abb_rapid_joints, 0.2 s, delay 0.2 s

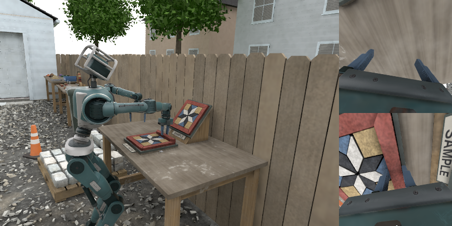R joints 91 -3 -105 53 -77 81 -51, 535 32 68, -5 -1 -100, 97 26 -5, 34. L joints 106 74 -111 120 -89 82 -63, 377 323 102, 0 -1 -100, -95 30 0, 110. Torso joints 374. Base. Camera 41 -1565 623, 31 92 -23, 95 -31 3
T_ROB_R: MoveAbsJ [91.4,-2.7,-105.2,53.2,-77.4,80.8,-50.6], vmax, fine, tool0;
T_ROB_R: g_MoveTo 33.8;
T_ROB_L: MoveAbsJ [105.5,73.7,-111.3,119.7,-89.0,82.1,-62.7], vmax, fine, tool0;
T_ROB_L: g_MoveTo 109.8;
Set_torso [373.7];
Set_base [0.0,0.0,0.0];

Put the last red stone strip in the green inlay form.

T_ROB_R: MoveAbsJ [88.8,-6.9,-105.1,43.7,-75.5,85.0,-55.7], vmax, fine, tool0;
T_ROB_R: g_MoveTo 0.0;
T_ROB_L: MoveAbsJ [105.6,73.8,-111.3,119.8,-89.1,82.2,-62.6], vmax, fine, tool0;
Set_base [0.1,-0.3,0.0];
